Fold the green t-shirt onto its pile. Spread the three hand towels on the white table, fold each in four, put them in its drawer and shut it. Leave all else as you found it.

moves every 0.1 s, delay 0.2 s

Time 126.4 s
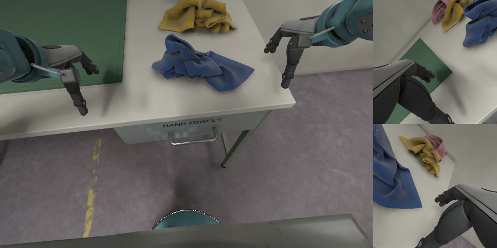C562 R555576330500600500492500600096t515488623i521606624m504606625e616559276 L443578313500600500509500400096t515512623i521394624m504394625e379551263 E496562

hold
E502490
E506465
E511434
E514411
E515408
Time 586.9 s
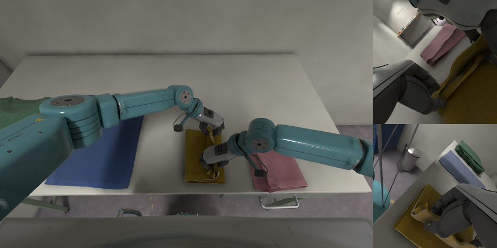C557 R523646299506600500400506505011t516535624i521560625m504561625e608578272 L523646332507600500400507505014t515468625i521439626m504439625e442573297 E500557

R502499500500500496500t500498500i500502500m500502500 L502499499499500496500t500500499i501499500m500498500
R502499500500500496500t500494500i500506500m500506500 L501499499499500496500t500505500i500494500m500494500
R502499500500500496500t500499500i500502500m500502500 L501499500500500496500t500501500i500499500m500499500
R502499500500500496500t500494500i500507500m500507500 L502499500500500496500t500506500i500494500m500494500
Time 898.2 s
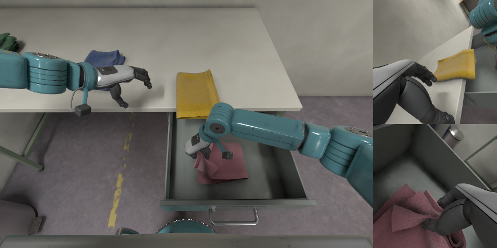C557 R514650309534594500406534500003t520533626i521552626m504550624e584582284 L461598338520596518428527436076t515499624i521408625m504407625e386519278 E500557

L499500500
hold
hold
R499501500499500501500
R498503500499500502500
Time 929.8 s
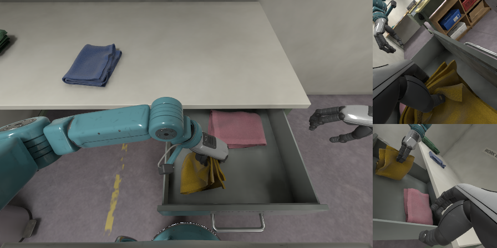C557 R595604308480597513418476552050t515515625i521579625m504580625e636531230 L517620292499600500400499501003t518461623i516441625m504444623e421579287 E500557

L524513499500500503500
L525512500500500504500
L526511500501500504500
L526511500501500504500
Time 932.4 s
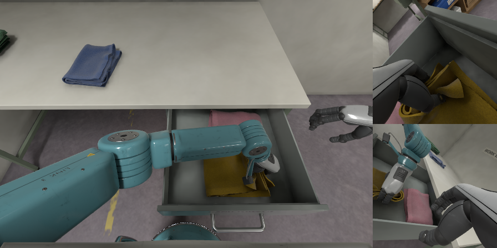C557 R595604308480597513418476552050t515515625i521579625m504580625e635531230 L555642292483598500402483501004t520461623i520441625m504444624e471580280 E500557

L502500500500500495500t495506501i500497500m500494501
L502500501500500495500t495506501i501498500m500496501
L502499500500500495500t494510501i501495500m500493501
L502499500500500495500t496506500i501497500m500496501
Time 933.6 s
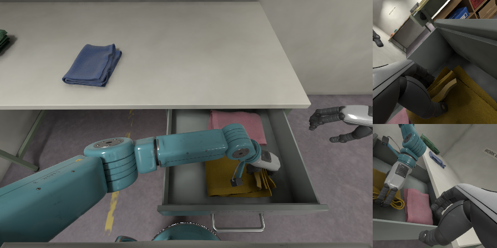C557 R595604308480597513418476552050t515515625i521579625m504580625e636531230 L558641292507600500400507501033t515477625i521429625m504429626e462586279 E500557

L502498500499500494500t500507500i500494500m500494500
L501498500499500495500
L501499500500500497500
hold
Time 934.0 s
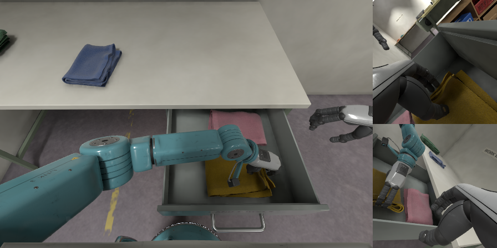C557 R595604308480597513418476552050t515515625i521579625m504580625e636531230 L560640292515599500401515501043t515482625i521424625m504424626e459586280 E500557

hold
hold
L499495500t500501500i500498500m500499500
L498490500t500502500
L497487500i500498500m500498500
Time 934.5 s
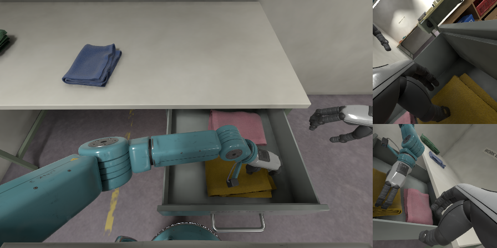C557 R595604308480597513418476552050t515515625i521579625m504580625e636531230 L560639292517599500401517501048t515485625i521422625m504422626e458587280 E500557

L497485500t500502500i500498500e494492509
L497483500t500502500i500498500m500498500e494490510
L496481501i500498500m500498500e494491509
L495480501500498500500t500502500i500498500m500498500e492490510
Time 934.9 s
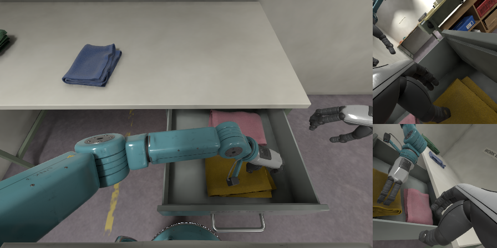C557 R595604308480597513418476552050t515515625i521579625m504580625e636531230 L559634292517599500401517501052t515486625i521420625m504420626e457585282 E500557

L493478501500496500500t500502500i500498500m500498500e490488512
L488475503500493500500t500503500i500497500m500497500e485490511
L483471505500491500500e481493509
L477469508499490500500t500503500i500497500m500497500
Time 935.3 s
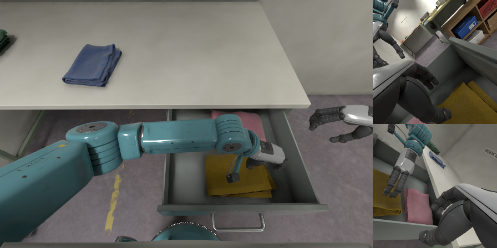C557 R595604308480597513418476552050t515515625i521579625m504580625e636531230 L557627292517599501401517499056t515488625i521418625m504418626e453581287 E500557

L472467511499490500500
L468467514500490500500t500503500i500497500m500497500
L466469515500490500500t501503500
L465473515500490500500t501503500i500497500m500497500
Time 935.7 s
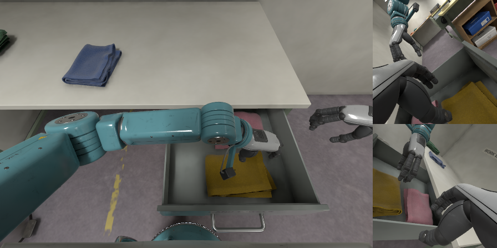C557 R595604308480597513418476552050t515515625i521579625m504580625e636531230 L547613295517598503403517484062t515491625i522414625m504414626e444578290 E500557

L465478516500490501500t500503500m500497500
L465483517500488501500t500503500i500498500
L465487518499487501500t500503500i499497500m500497500
L463490520499486501500
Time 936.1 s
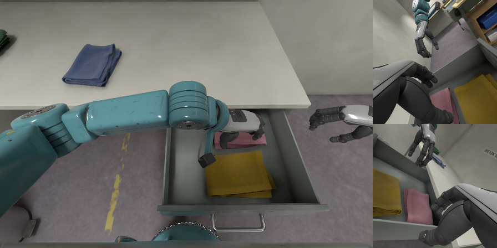C557 R595604308480597513418476552050t515515625i521579625m504580625e636531230 L533601302517598506406518469069t515495625i522411626m504411626e431574292 E500557

L462490523500485501500t500502500i500498500m500498500
L460491526500485501500t500502500e470490495
L458491527499486501500t500503500i500498500m500498500
L457492529499486501500t500502500
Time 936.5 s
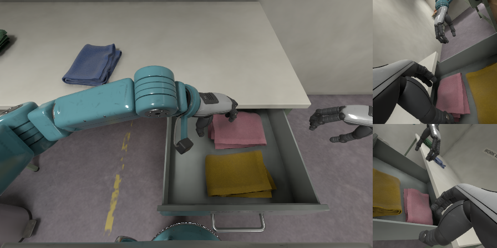C557 R595604308480597513418476552050t515515625i521579625m504580625e636531230 L517596311515599508415517451074t515497625i521408626m504408626e419572290 E500557

L457493530500485501500t500502500i500498500m500498500
L456494531500485501500
L455494531499485501500t500502500i500498500m500498500
L455495531499485501500
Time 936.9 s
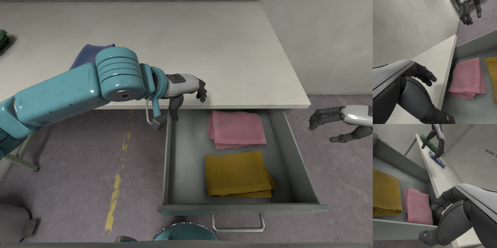C557 R595604308480597513418476552050t515515625i521579625m504580625e636531230 L499592323512599510427516433079t515500625i521407626m504407626e406568287 E500557

L456496532500486501500t500502500i500497500m500497500
L458497531500486501500i500498500
L459498530500485500500t500501500i500498500e485491493
L459499530500487501500t500501500
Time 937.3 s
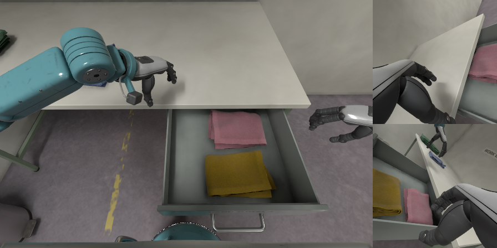C557 R595604308480597513418476552050t515515625i521579625m504580625e636531230 L479590336508599511443514419084t515503625i521404626m504404626e397565282 E500557

L459500529499489501500t500501500m500499500
L459500529498491501500
L458501530497493501500t500501500i500499500m500499500
L458501531497493501500
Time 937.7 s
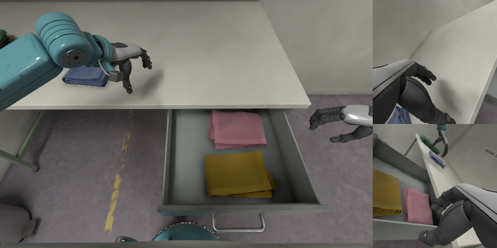C557 R595604308480597513418476552050t515515625i521579625m504580625e636531230 L462589349506599512459513410087t515504625i521402626m504403626e391561279 E500557

L458502531498493501500m500499500
L458502530498493501500
L458503529498493501500t500501500m500499500
L461503529498493501500
